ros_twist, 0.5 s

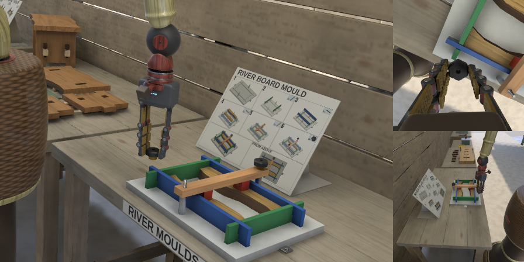R 341 -341 976, 0 1 -100, 43 -90 -1, 37. Base. Camera -473 -1311 1464, 67 67 -32, 73 -67 10

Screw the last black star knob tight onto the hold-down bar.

twist: {linear: {x: -0.018, y: -0.184, z: 0.049}, angular: {x: 0.00, y: -0.01, z: 0.67}}
gripper: {position: 0.026}
cmd_vel: {linear: {x: 0.000, y: 0.000}, angular: {z: 0.000}}
